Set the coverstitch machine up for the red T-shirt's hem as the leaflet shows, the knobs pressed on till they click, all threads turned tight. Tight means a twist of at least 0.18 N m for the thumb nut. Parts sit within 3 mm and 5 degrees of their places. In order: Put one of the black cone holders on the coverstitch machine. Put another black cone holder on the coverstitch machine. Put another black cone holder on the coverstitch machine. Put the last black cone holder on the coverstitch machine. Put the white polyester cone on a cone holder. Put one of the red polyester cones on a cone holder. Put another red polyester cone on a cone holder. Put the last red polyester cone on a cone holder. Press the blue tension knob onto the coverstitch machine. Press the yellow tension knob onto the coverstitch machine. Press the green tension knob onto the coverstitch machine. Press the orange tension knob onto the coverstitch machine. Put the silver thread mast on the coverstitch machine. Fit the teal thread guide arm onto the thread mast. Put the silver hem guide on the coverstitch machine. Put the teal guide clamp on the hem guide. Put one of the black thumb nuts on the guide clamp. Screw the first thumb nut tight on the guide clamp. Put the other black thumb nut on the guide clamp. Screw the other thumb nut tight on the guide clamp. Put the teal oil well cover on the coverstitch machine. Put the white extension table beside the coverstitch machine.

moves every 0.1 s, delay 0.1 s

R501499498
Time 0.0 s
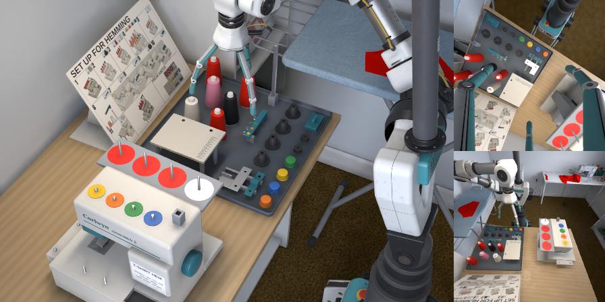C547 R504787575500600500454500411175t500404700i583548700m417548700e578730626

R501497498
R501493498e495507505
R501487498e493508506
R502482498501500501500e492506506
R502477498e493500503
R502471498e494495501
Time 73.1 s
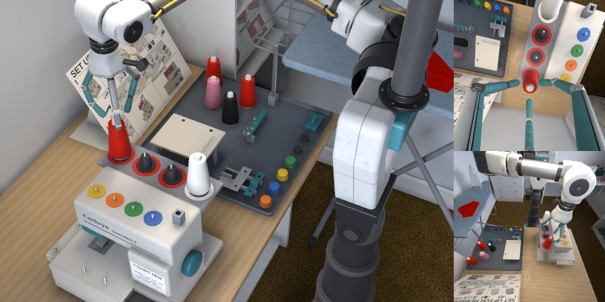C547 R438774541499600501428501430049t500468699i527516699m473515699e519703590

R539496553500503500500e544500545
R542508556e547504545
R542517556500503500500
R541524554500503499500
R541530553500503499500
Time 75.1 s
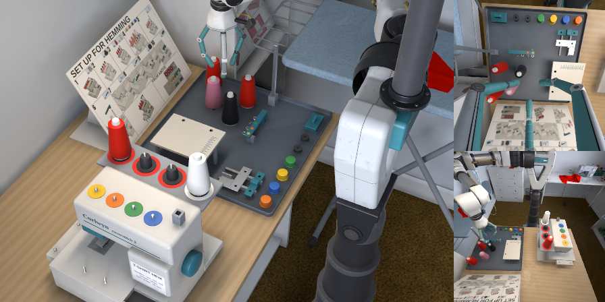C547 R501812628500600500418500443049t500468699i527516699m473515699e593722626

R538536550501503500500
R535538547e517507499
R532539542500502500500
R524536532
R516531519
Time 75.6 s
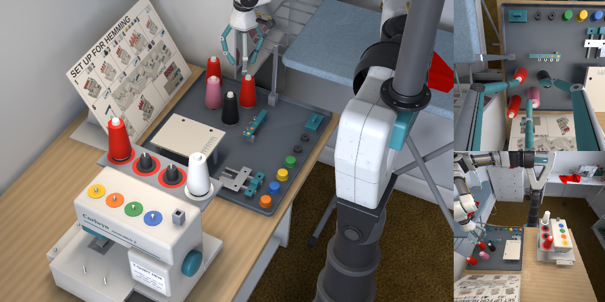C547 R516829649500600500416500446049t500468699i527516699m473515699e600725625

R508520508
R503510502
R501502499501500500500
R500499499
hold
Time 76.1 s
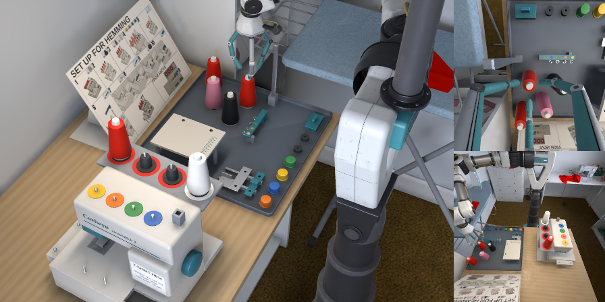C547 R518835651500600500415500447049t500468699i527516699m473515699e600727625

hold
hold
R499505499
R498513500
R498524500
R498530500t500502500i498499500m502499500
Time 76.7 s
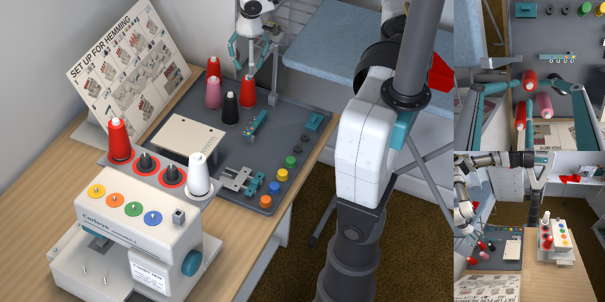C547 R518837652500600500415500447049t500468699i527516699m473515699e598728625

R500529499t500504500i496498500m504498500
R500524498i496498500
R501514498t500504500i496498500m504498500
Rt500504500i496498500m504498500
Ri496497500m504498500
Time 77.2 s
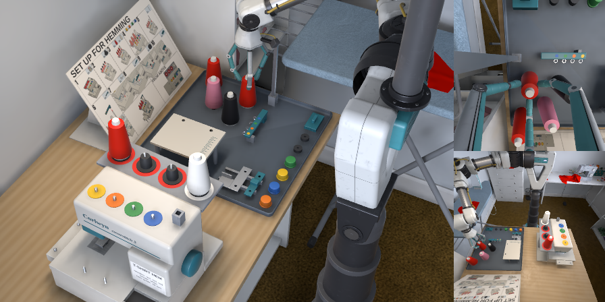C547 R518848652500600500415500447039t500474699i522513699m478513699e595732625

Rt500504500i501500500m500501500
Rt500504499i495497498m506497498
Rt500508498i487493496m512493496
R500499499t500512496i481489494m518489494
Ri482490494
R500494499
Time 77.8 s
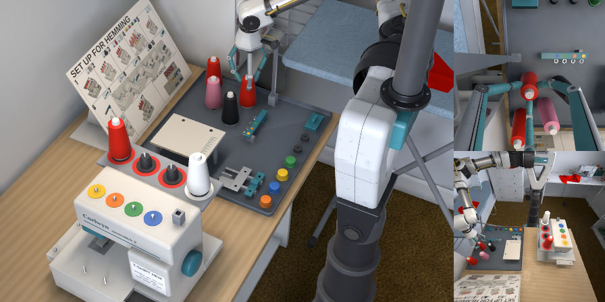C547 R517848652500600500415500447034t500477699i520512699m480511699e595732625

R500485498
R500474498
R500465497
R499457493
R498448486e513485500
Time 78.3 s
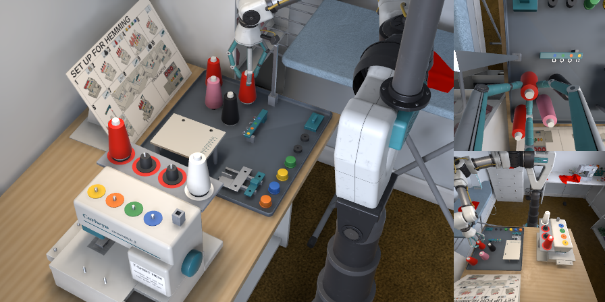C547 R517841652500600500415500447034t500477698i520512699m480511699e599729625

R494442475e512483500
R491441463500501499500e509484500
R487445453e506487500
R485450447e499488501
R484455443500501500500
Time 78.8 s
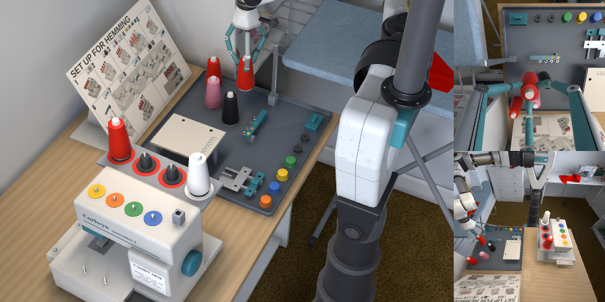C547 R513817638500600501415500447034t500477698i520512699m480511699e602723625

R483458440
R483462438
R481464437
R480466436
R480466436500501500500e471489500
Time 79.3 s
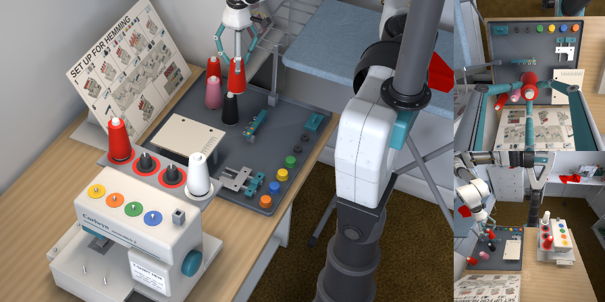C547 R507804617500600501415500448034t500477698i520512699m480511699e596720626

R480467436e467487499
R479467436e463486498
R478468436499501500500e462485497
R477467436
R477467436
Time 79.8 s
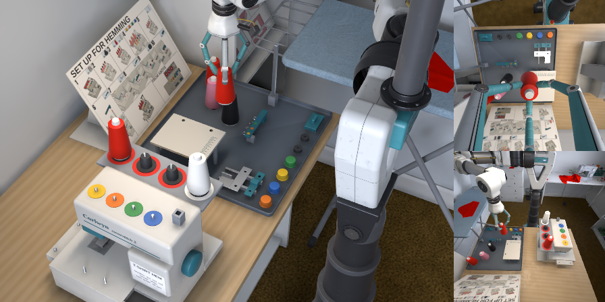C547 R497790589500600501414500449034t500477698i520512699m480511699e580714625

R477467436
R476467437500501500500
R475467437e448479482
R475468437e449477479
R474468437500501500500e450475476
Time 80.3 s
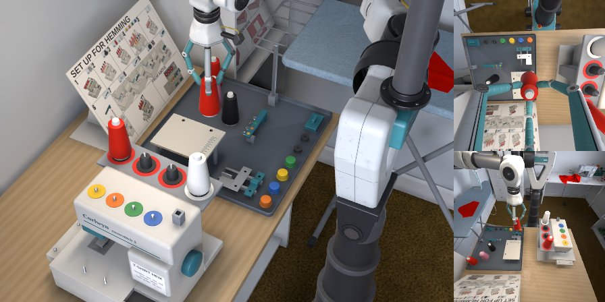C547 R487777565500600501413501450034t500477698i520512699m480511699e559706619

R475470437i483492494m517491494
R474471436499501500500
R473475435
R472480434
R473489434
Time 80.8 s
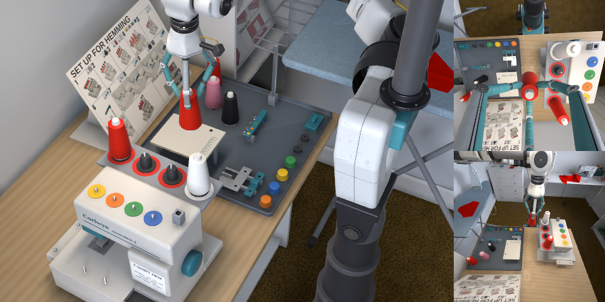C547 R477767542500600501413501451034t500477698i520512699m479512699e537697606

R475501437500501500500e455495460
R481512447e464501467
R488520464e476508479
R494520480e488510491
hold
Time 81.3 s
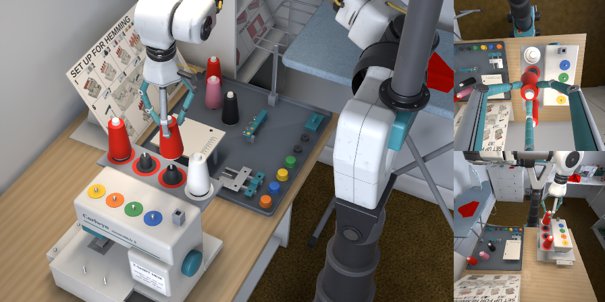C547 R468770521501600501413501452034t500477698i520512699m479512699e523698593

hold
hold
hold
hold
hold
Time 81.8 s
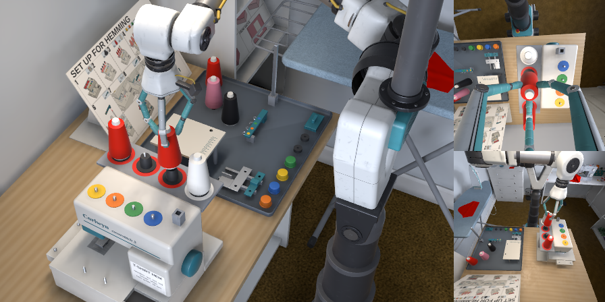C547 R468772520500600501413501452034t500477698i520512699m479512699e523698593

hold
R502504499500500501500
R504511499500500502500
R504520499
R503526499i483490494m518492494
R501528499500500501500
R500526498
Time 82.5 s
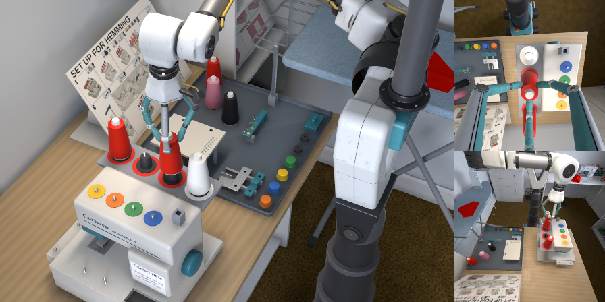C547 R469780521499600500412499452034t500477698i520512699m480512699e523703594

R501518498
R501509498
hold
hold
hold
hold
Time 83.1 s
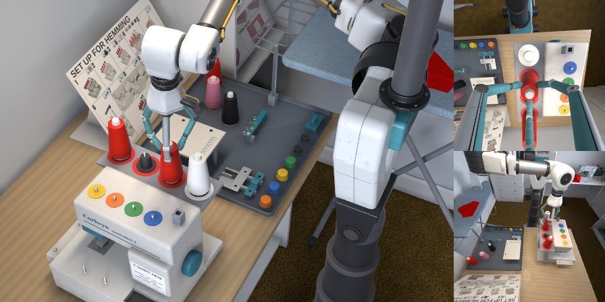C547 R468785520498600500413499452034t500477698i520512699m480512699e522706595

hold
R501500498
Ri482492494m517491494
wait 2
R500500498500499500500t500505499i491495498m509495498
Rt500499500i500499500m501500500
Ri501500500m500501500
R501500498500500500500t500499500i501501500m499501500
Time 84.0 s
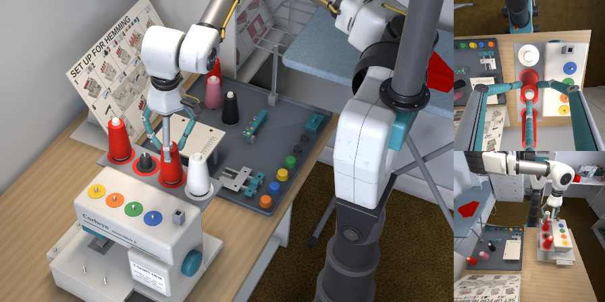C547 R468785520498600500413498451036t500475698i521513699m478512699e522706595

R501499499t500498500i502501500m499501500
R501497499t500497500i502501500m498501500
R501489499t500497500i503502500m497502500
R501479499t500498500i503502500m497502500
R501470500t500498501i503501500
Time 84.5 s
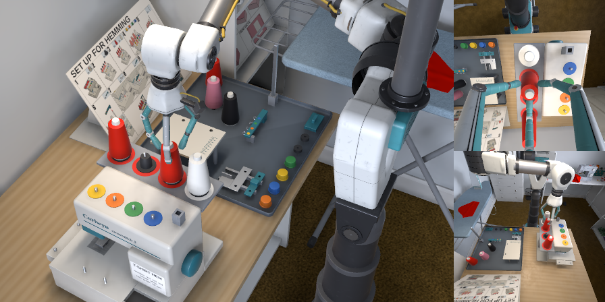C547 R469783520498600500413498451045t500472698i525515699m475515699e523705595

R501465504t500498501m498501500e507480502
R503466518501502500500e515479509
R506470535502503499500t500499500i501500500
R509483553502504499500t500499500
R511497564502505499500
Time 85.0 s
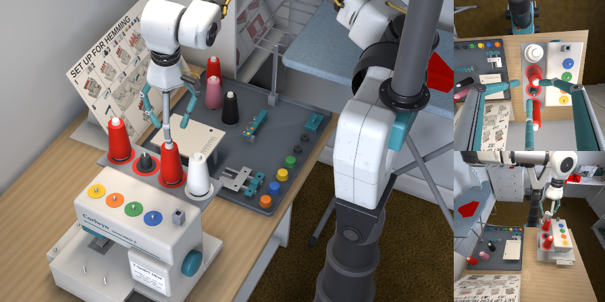C547 R470771530498600502412499453049t500469699i527515699m473516699e529698599

R511511568502505499500
R511520568503506499500
R510524566504506499500e537517528
R511527565504506499500e538516526
R511529565504506499500e537515523
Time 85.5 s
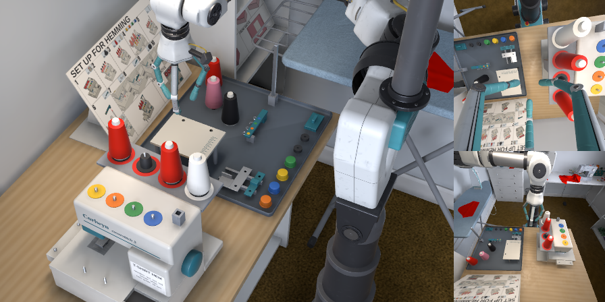C547 R474778557500600505408502460049t500469699i527515699m473516699e545703612

R510529565504506499500
R510529565504507499500
R510529565504507499500
R510530566504507499500
R510529566504507500500
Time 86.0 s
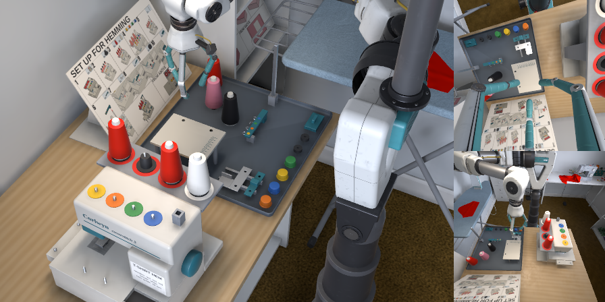C547 R478790584502600509405505469049t500469699i527515699m473516699e558710619

R510529566505507500500e526515510
R510527566505507500500e523512508
R509527566505507500500e522510507
R509526566504507500500
R509526567504507500500
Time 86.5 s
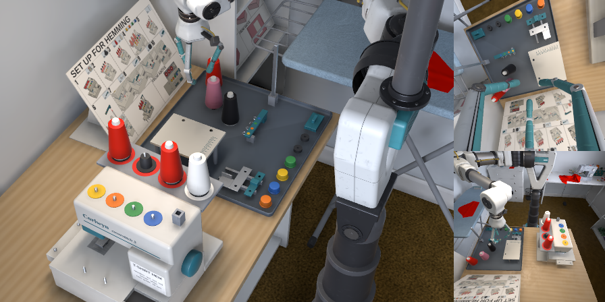C547 R482802612504599514403507479049t500469699i527515699m473516699e568715623

R509526567504506500500
R510527567504506500500
R509527566505506500500e505512502
R509528566504506500500e503510500
R508528566504506500500
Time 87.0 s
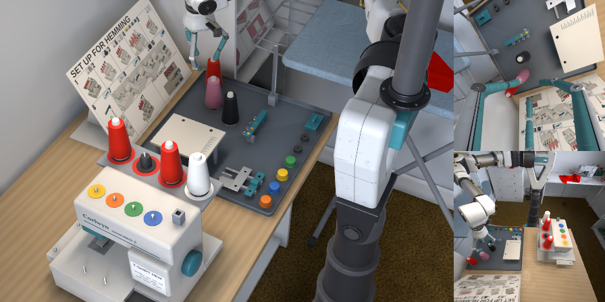C547 R486813639506598518401508488049t500469699i527515699m473516699e571720624

R508529565504506500500
R509533563504505500500
R508537558504505501500
R507539551504504501500
R505538536
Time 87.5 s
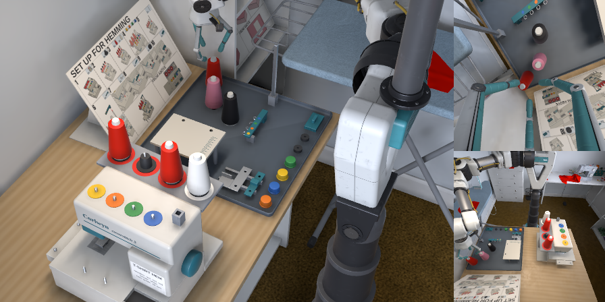C547 R489829667508597522400509496049t500469699i527515699m473516699e568727623

R503532521
R501521509
hold
hold
R501499498
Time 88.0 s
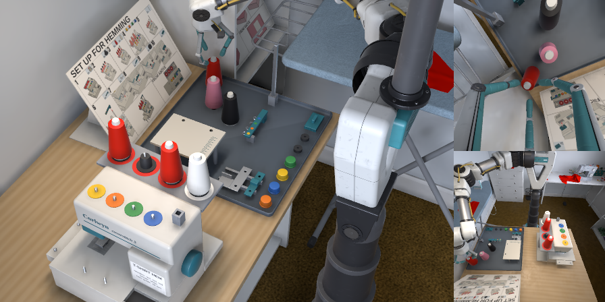C547 R490836671507597523400508497049t500469699i527515699m473516699e565732621

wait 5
R501497498
hold
hold
hold
hold
R501504500e494502498
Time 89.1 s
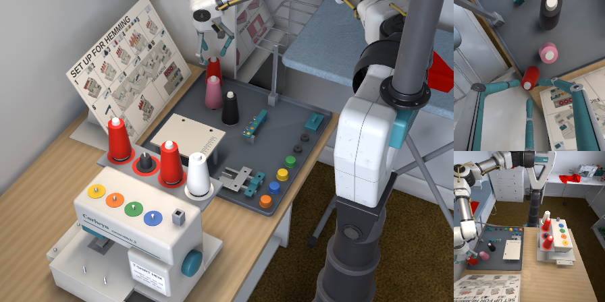C547 R490836671507597523400508497049t500469699i527515699m473516699e565732621

R502511501e493504497
R503521503
R504527505t500503500i498499500m502499500
R504527506t500505500i496498500m504498500
R503522504t500505500m504498500
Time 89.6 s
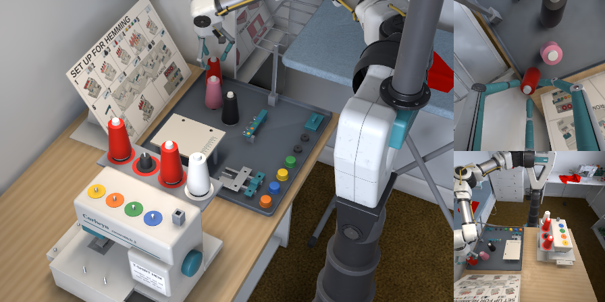C547 R491845673508597523400508497043t500473699i524514699m476514699e562735620

R502513502t500505500i496498500m504498500
Rt500505500i496498500m504497500
Rt500499500i496498500m504497500
Rt500501500i499499500m501499500
Rt500507498i493495498m508496498
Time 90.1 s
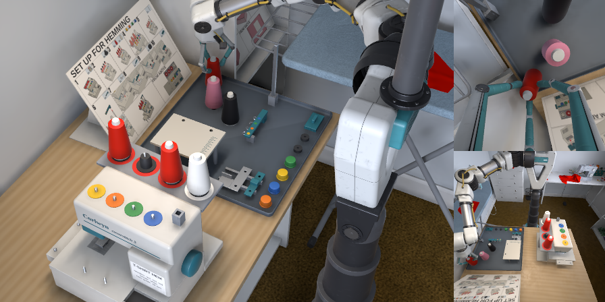C547 R491848674507597523400508497037t500476699i521512699m478512700e561737619

R501499498t500513496i487492495m514493495
Rt500515496i484490495m518490494
Ri484490495
R500493498
R501484498
R500473498
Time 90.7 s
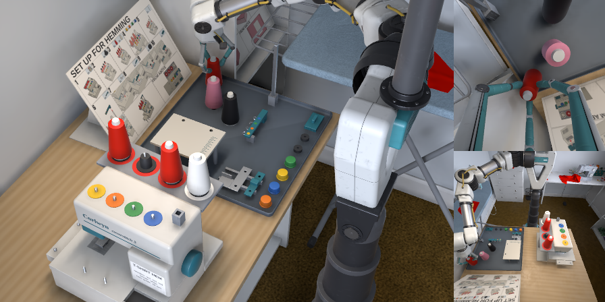C547 R491847673507597523400508496034t500477699i521512699m479513699e562737620

R500463498
R498453493
R495445484500501500500e510474506
R491439473e508472506
R486440460e504473504
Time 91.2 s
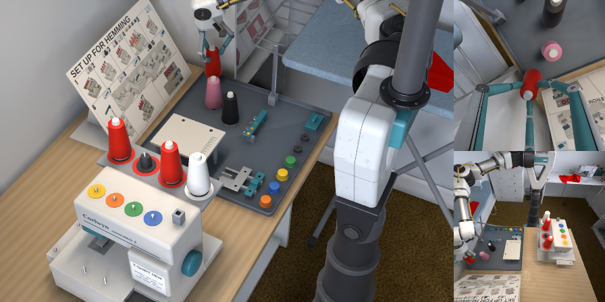C547 R489829670507597523400508497034t500477699i521512699m480513699e567728622

R483445451e500478502
R480451443e494481500
R479457439500501499500e490482498
R479460436
R480463434
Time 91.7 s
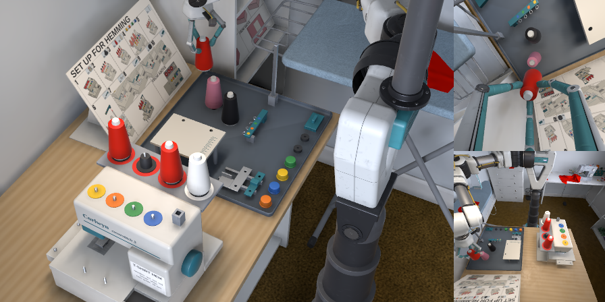C547 R482812651507597523400508498034t500477699i521512699m480513699e566719622

R481464433
R482464433500501500500
R483464433e479484492
R484464433e478483491
R485464432499501500500e475481489
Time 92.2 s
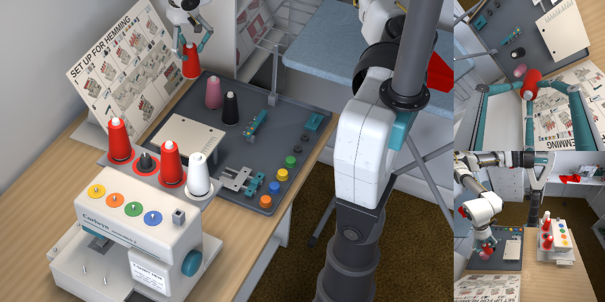C547 R475798625508597523400508499034t500477699i521512699m480513699e559713620

R486465432i483490494m516488494
R486465432
R486466431500501500500
R487466431
R487467430500501500500e467481478
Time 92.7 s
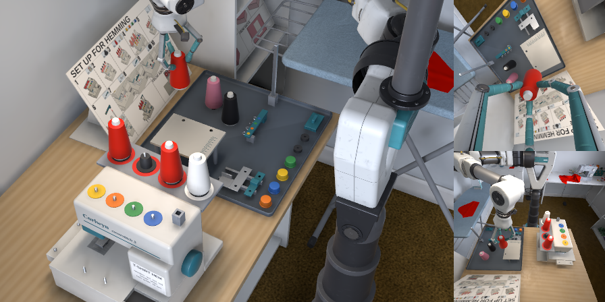C547 R468784599508597523400508500034t500477699i520512699m479512699e547707614

R487468430
R486470429
R486471429499501500500
R485474428
R485476428e463483463
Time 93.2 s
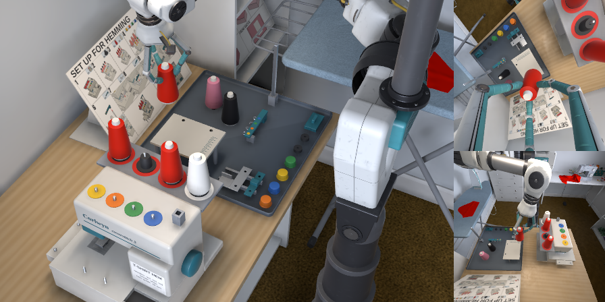C547 R463773571508597523400508501034t500477699i520512699m479512699e532700603

R484479427500501500500
R483482426e464478454
R484489427e466478451
R484498430e468484451
R487509442t500512497i484489495m517490494e472497459
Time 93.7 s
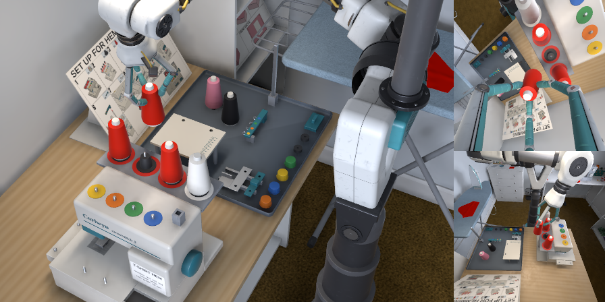C547 R456766543509597523400508502034t500477699i520512699m479512699e518691584

R491518460e480507474
R495520478
hold
hold
hold
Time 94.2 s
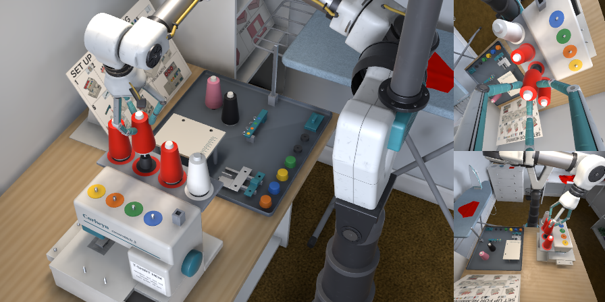C547 R452772530509597523400508502034t500477699i521512699m480512699e512693577

hold
R501499498
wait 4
R501500499
hold
hold
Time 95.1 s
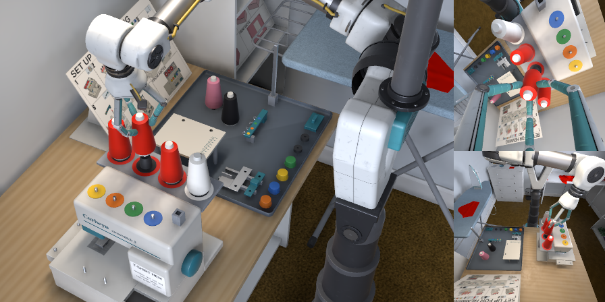C547 R452772530508597522400508502034t500477699i521512699m480512699e512694577

hold
hold
R501503498499500501500
R502509499497500501500
R502518499i483490494m516489494
R502525500
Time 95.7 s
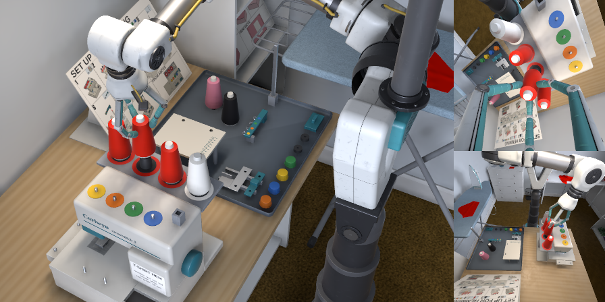C547 R453775530508598520400507502034t500477699i521512699m480512699e513695579

R501529499
R500528498
R500520498
hold
R501503498
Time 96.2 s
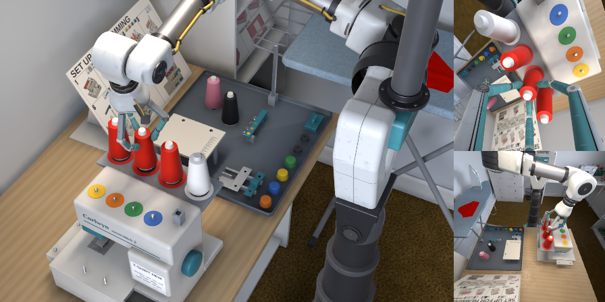C547 R453785530508598520400507502034t500477699i521512699m479512699e512701580

hold
R501499498
hold
Rt500506499i492495498m508494498
Rt500500501i500500501m500500501
Rt500499500i501500500m499501500
Rt500499499i501501499m499501499
Rt500498499i502501499m499501499
R501498499t500497500i502501500m498501500
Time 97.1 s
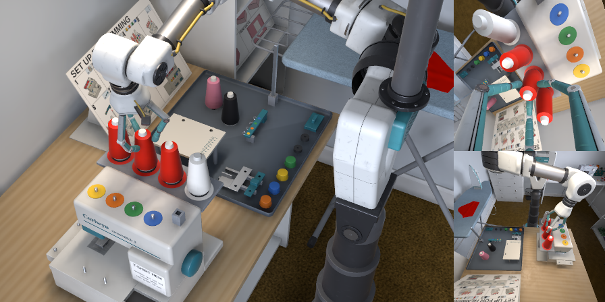C547 R453785530508598520400507502040t500474699i523513699m477514699e512701580

R501492499t500495500i504502500m496502500
R500483498
R500475498t500497500i503501500e504484499
R500471498e504482498
R501474498m500500501e504485499
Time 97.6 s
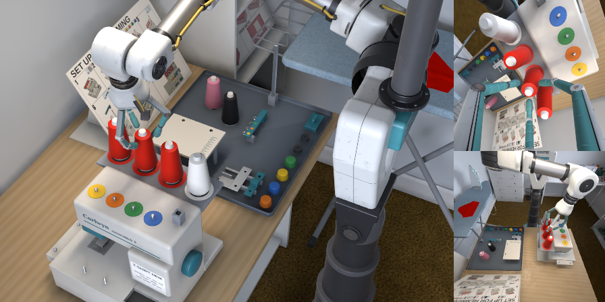C547 R453779530507598520400507502049t500469699i527515699m473516699e513697580

R501483498
hold
hold
Ri500501501
hold
B500502500
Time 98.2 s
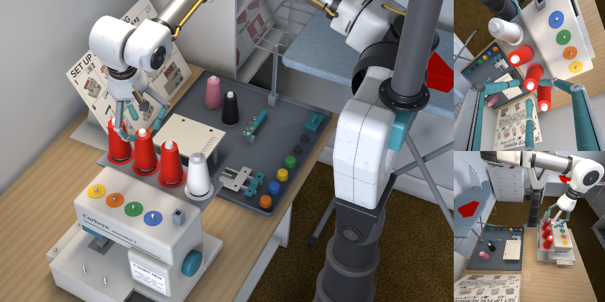C547 R453775530507598520400507502050t500469699i527516700m473516700e513695579

B500510500
B499525500
B498541500
B498552500
B499554500
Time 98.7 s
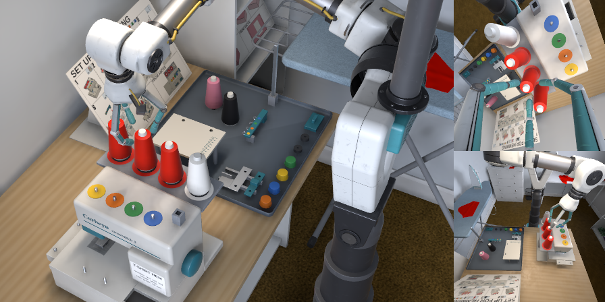C547 R448775518507598519400507502049t500469699i527516700m473516700e506695564

B499547500
B499531500
B499512500
hold
hold
